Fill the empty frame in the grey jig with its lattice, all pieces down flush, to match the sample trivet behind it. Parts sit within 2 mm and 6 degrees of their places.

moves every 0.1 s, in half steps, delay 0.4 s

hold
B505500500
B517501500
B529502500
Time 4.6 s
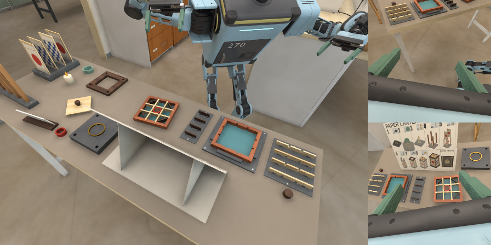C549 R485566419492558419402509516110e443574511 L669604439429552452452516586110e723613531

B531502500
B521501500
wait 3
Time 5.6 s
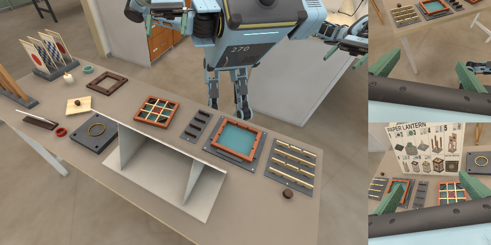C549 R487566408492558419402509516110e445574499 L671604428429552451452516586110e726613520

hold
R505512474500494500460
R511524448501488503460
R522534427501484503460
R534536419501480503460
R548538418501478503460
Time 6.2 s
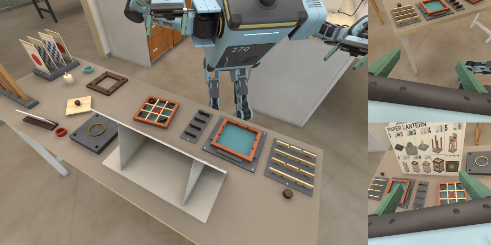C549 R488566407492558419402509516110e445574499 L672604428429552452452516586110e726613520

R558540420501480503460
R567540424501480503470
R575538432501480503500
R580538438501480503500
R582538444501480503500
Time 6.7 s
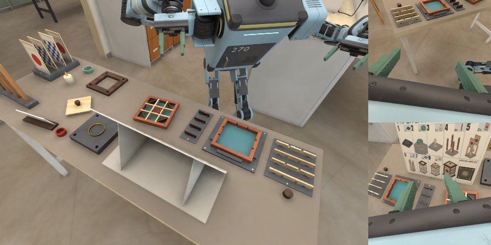C549 R495575389504559419400507500048e443573483 L672604428429552451452516586110e726613519

R586538450501480503500e531538402
R590540458501480503500
R595538471501478503500
R597542482501478503500
R598544494501476503500
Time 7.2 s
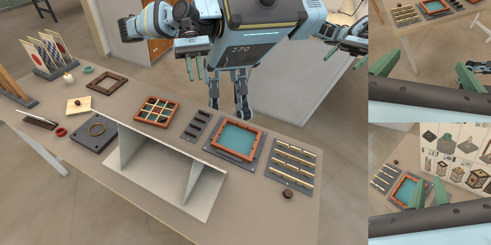C549 R516585371518561422402504481018e447582452 L672604428430552452452516586110e726613520

R596546504501476503500
R597548513501474503500e542528453
R595552516501472503500e541526459
R593552517501472503500
R589554511503472503500
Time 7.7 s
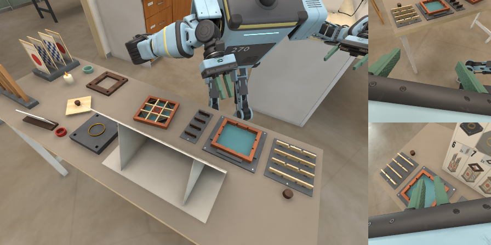C549 R542597364532562429408502461018e458592430 L672604428430552452452516586110e726613519

R586552491503472503500
R586550471502474501500
R585548462502474501500
R582550461503474503500e563518464
R582548461501474503500e567510465
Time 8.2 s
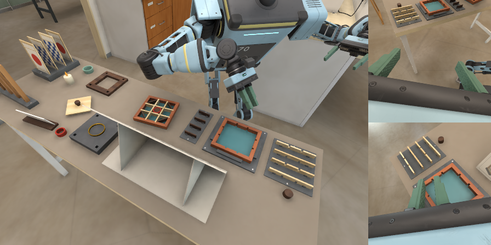C549 R568611367547565440421501439018e471601418 L672604428430552452452516586110e726613519

R582546461501474503500e570514469
R574544464501478503500
R561542469501482503500
R539536480500488500500
R517532490500494500500
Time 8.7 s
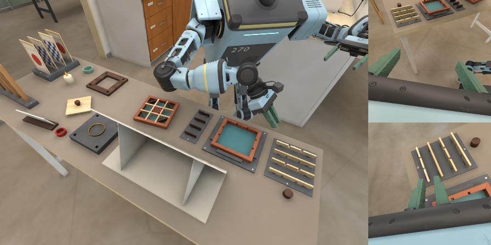C549 R589623359558567453437500423018e489608408 L672604428430552452452516586110e726613519

R504520495
hold
hold
hold
Re493478495
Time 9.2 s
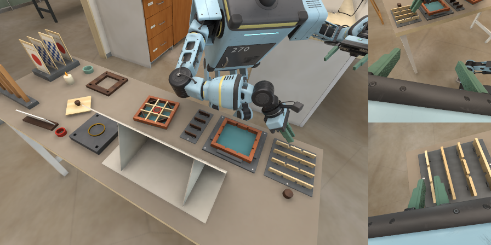C549 R605635351563569465451500413018e502612404 L672604428429552452452516586110e726613519

Re489460491
Re487454490
Re489454491
R498498499e493452491
Re495452491
Re496460494
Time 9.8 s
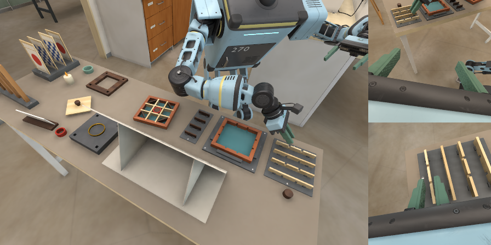C549 R605636351563569464451500413018e501608403 L672604428429552451452516586110e726613520

hold
hold
R501502498
R511512494499500497500
R524526490
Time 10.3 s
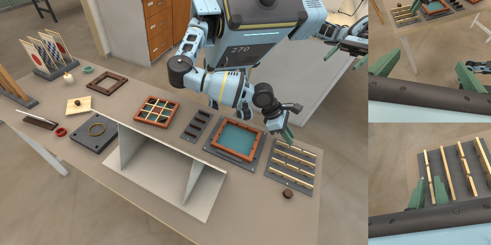C549 R605636351563569465451500413018e499596400 L672604428429552452452516586110e726613519

R531534487
R532534485
R525528487
R519522491
R511512494
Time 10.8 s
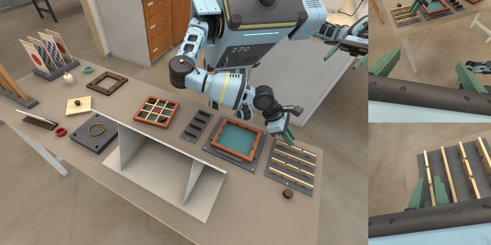C549 R608639350564568464451500413018e502597400 L672604428429552451452516586110e726613519

hold
hold
hold
R498500499500500500482
hold
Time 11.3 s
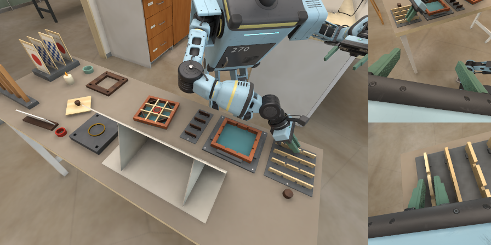C549 R614646347564568465451501413018e509601399 L672604428429552452452516586110e726613519

hold
hold
R500486500
R500462500e497476497
R492440503e486462496
R475430509
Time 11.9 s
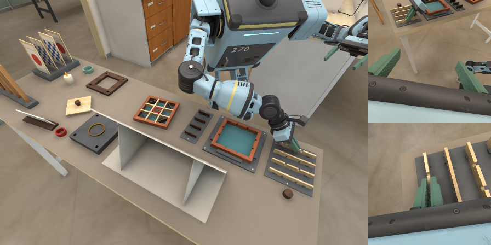C549 R614646347564568464451500413005e509601399 L672604428429552452452516586110e726613519

R449444518
R424472525
R410494529
R405500529
R405500529e413492546
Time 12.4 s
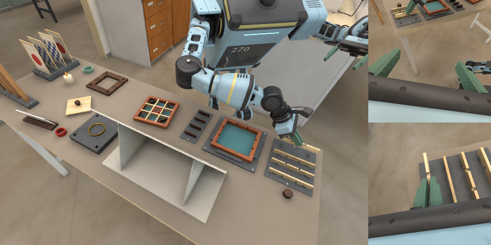C549 R611634348564568464451500413005e505594398 L672604428429552452452516586110e726613519

R407502530e418488550
R407502530
R407502530
R417508528
R432518523501498503500
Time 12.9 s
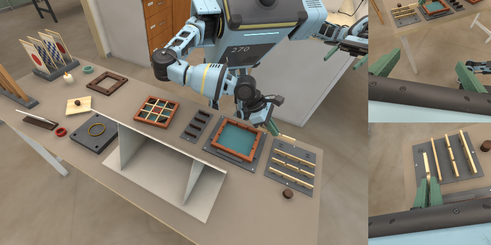C549 R588630355564568464451500413005e483592408 L672604428429552451452516586110e726613520

R454528515
R480534507
R496528500
R500514500
R500504500
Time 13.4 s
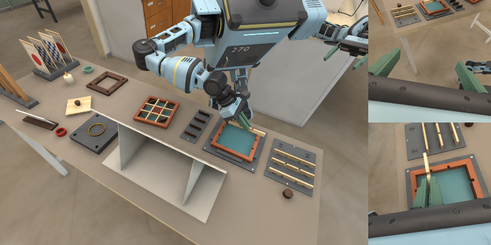C549 R566632362564568464451500413005e464591423 L671604428429552451452516586110e726613520

hold
hold
R501502498501502498500
R501504498
R501506498499500497500
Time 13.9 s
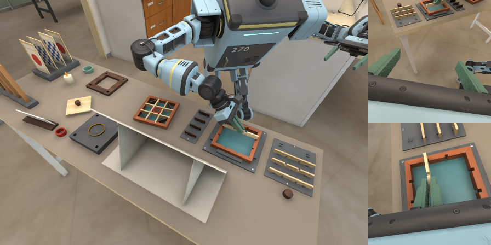C549 R562638363564569465452500412005e462593425 L672604428429552452452516586110e726613519

R500508500
R500510500
R500510500
R500512500
R500520500
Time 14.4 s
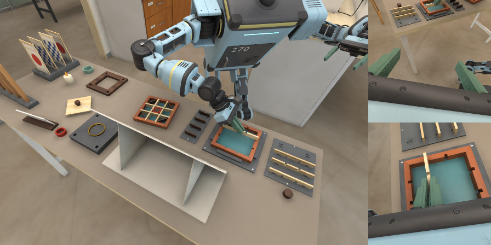C549 R562639363564568464451500413005e462593425 L672604428429552452452516586110e726613519

R500524500
R500518500
R500510500e501496498
hold
R498504499
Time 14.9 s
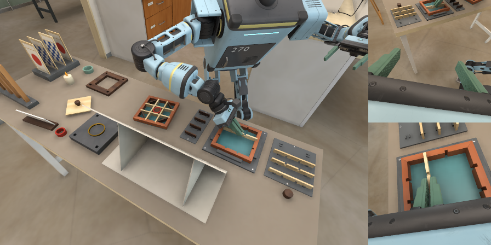C549 R562643363565567464451500413005e463595425 L672604428429552452452516586110e726613519

hold
R500504500500500500513
hold
hold
hold
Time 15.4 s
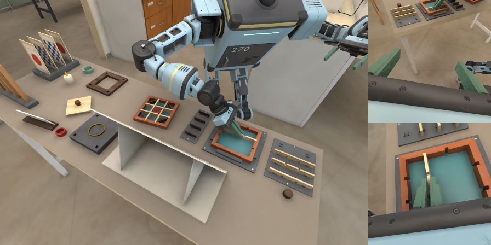C549 R562644363564568464451500413005e463595425 L672604428429552451452516586110e726613520

R500494500
R500472500
R504450495
R524450473
R551464452
R569484436501500498500
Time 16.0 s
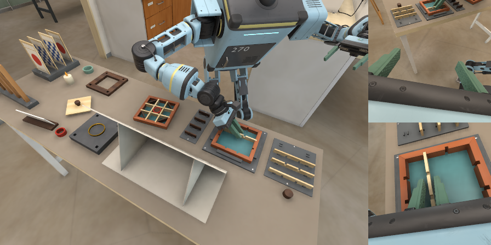C549 R562644363564568464451500413018e463595425 L672604428429552452452516586110e726613520

R573500429e571504439
R574504427e582504439
R573504429498500499500e586508445
R569510434e581510456
R562514440499502497500
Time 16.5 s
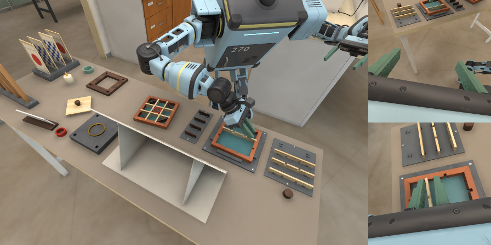C549 R571634354565567465451501413018e471593416 L672604428429552451452516586110e726613520

R557520448
R549528460498500499500
R540534471
R532534481
R523528486
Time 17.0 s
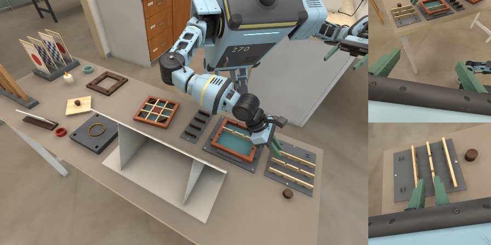C549 R589636337565567465452501412018e494595402 L672604428430552452452516586110e726613520

R520522489
R511512494
hold
hold
hold
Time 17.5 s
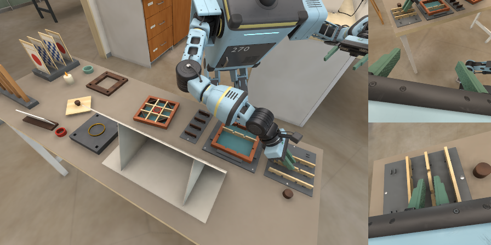C549 R602644328566566465452501413018e508600399 L672604428429552452452516586110e726613520

R500500500500500500482
hold
hold
hold
R500488500
R500464500
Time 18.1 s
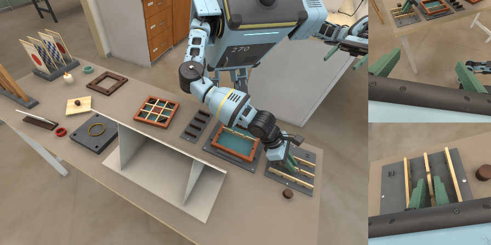C549 R603646327566566464451501413016e510601399 L672604428429552452452516586110e726613520

R491440505
R476428511
R455442524
R432472537
R418492546e411488532
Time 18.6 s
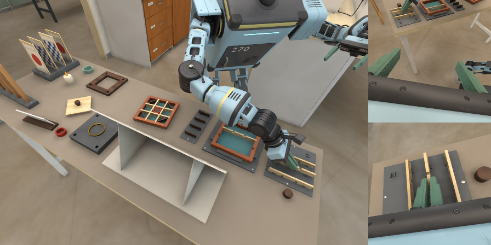C549 R603642327566566464451501413005e510600398 L672604428429552452452516586110e726613520

R414498548
R416500549
R416502549
R414502548
R414502548
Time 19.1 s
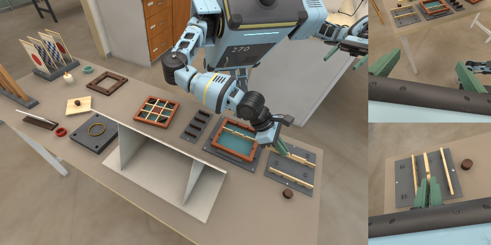C549 R589631335566566464451501413005e492593403 L672604428429552452452516586110e726613520

R423508543
R439518535
R460528522
R483534510
R497528503
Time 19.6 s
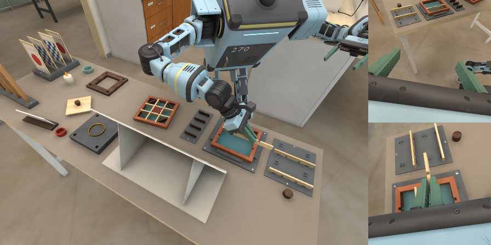C549 R565630348566566464451501413005e470592417 L672604428429552451452516586110e726613520

R500514500
hold
hold
R501504498
R502508496
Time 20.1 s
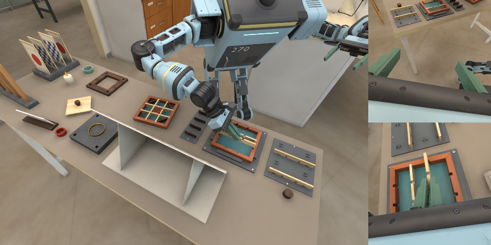C549 R556637353566566464452501413005e463594425 L672604428429552451452516586110e726613520

R501510498498500499500
R500508500
R500508500e501494498
R500510500
R500514500
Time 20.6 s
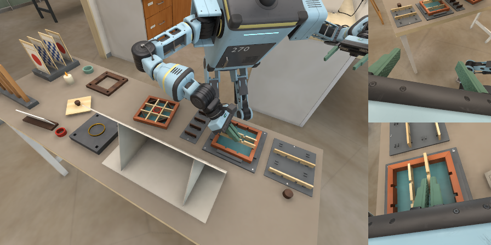C549 R556638353566566464451501413005e463595425 L672604428429552452452516586110e726613519

R499520502
R500522500
R501518498
R500510500
R500506500
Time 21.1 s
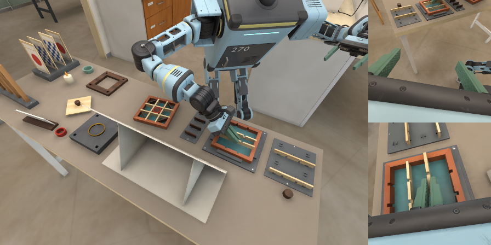C549 R556641353566565463451500413005e463594425 L672604428429552452452516586110e726613520

hold
hold
R500504500500500500513
hold
hold
R500500500
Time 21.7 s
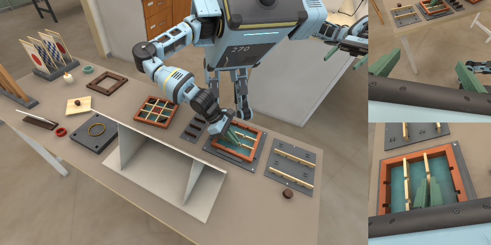C549 R556644353566566464451500413005e464596424 L672604428429552451452516586110e726613520

R500486500
R500460500
R519446495
R552454485
R581472478502500501500
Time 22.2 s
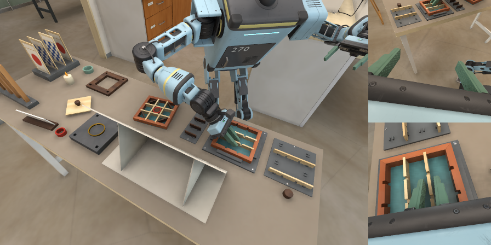C549 R556644353566566464451500413018e464596424 L672604428429552452452516586110e726613520

R595492475
R600502475e576500439
R600506475499500502500
R596506473
R588512476501502503500
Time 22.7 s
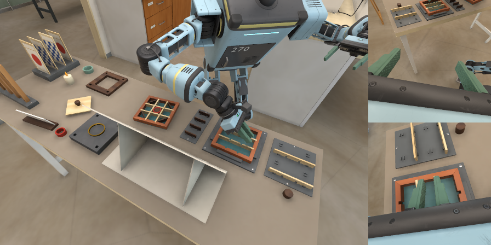C549 R569634350566566464452501413018e470594418 L672604428429552451452516586110e726613520

R579516477
R566524478
R551532478
R538534481
R529530484
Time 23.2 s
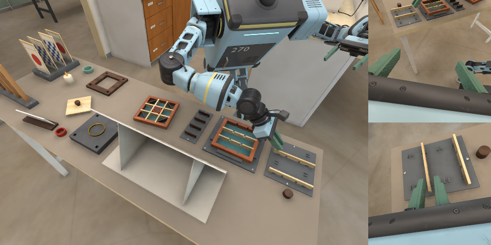C549 R595636343565568465451501413018e491595404 L672604428430552452452516586110e726613519

R523524488
R517516492
hold
hold
hold
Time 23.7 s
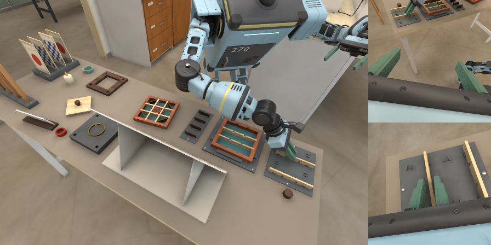C549 R606644338565568464451501413018e506600399 L672604428429552452452516586110e726613519

hold
R500500500500500500482
hold
hold
hold
R500496500
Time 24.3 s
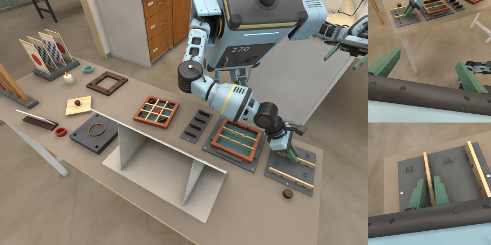C549 R609646337565567464451501413018e509601399 L672604428429552452452516586110e726613519

R500472500e497480497
R498446499e493466495
R488432503500510500500
R476436510500520500500
R465458511500528500500
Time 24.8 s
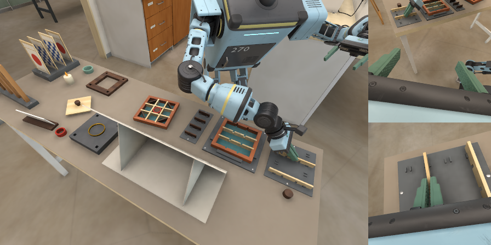C549 R609646337565567464451501413005e509601399 L672604428429552452452516586110e726613519

R460484513500534500500
R457500514500536500500
R456502516500536500500
R456500516500536500500
R454498515500536500500
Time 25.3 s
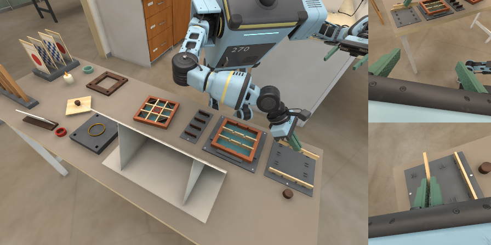C549 R604631339559567456440501420005e503592399 L672604428429552452452516586110e726613519

R454500515502538501500e487498505
R456500516502538501500e492496503
R455500518499536502500
R454500517499536502500
R454500517500536500500
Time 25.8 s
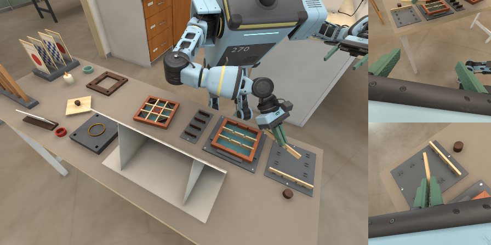C549 R591631343541567439417501445005e495593402 L672604428429552452452516586110e726613519

R455500520500536500500
R455500520499536502500
R455500520499536502500
R456500521502536501500e503496497
R454500522502536501500
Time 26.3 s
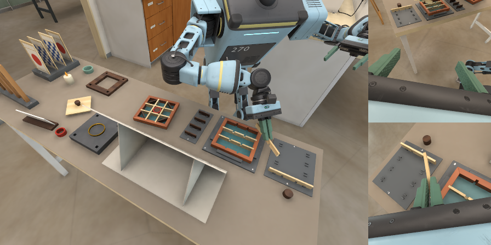C549 R579631348518568429403501476005e493594403 L672604428429552452452516586110e726613520

R454498522499536502500
R454500522499538502500e506490496
R456500523500536500500e509478495
R458500521502534501500e502476496
R459510520502532501500e503480497
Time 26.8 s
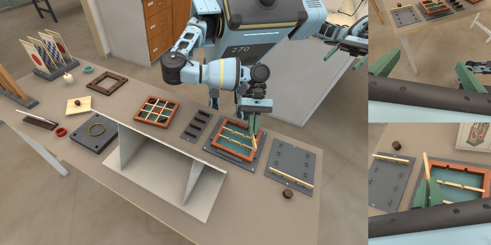C549 R566631353493568427401501511005e493594403 L672604428429552452452516586110e726613519

R467520516500528500500e503486497
R481530509500516500500e503486497
R494534504e508490497
R500522500e505494498
R500508500500500500500
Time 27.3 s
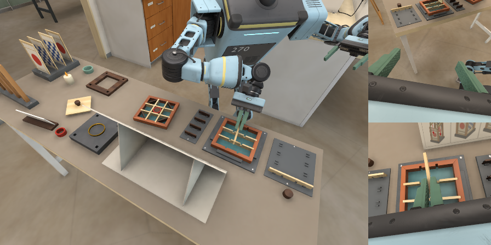C549 R554631359469568434409500542005e494590402 L672604428429552451452516586110e726613520

hold
hold
R501506498
R501512498499498497500e500492500
R501512498e503486499
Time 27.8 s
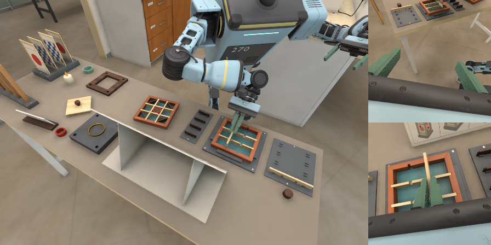C549 R551638360464568436413500549005e495588401 L672604428429552452452516586110e726613520

R501508498e503490499
R500508500e503496499
R500510500
R500514500
R500518500
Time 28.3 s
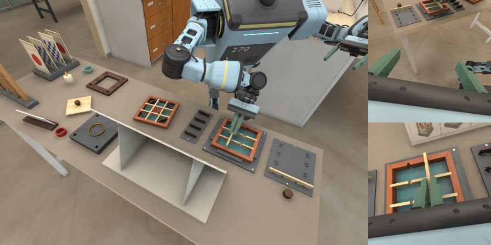C549 R551640360465568435412501548005e495586401 L672604428429552452452516586110e726613519

R500520500
R500518500
R500512500
hold
hold
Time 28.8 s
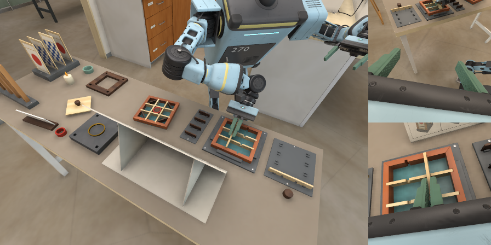C549 R551643360465568435412501548005e496587401 L672604428429552452452516586110e726613519

R500502500500500500513
hold
hold
hold
R500486500
R500460500
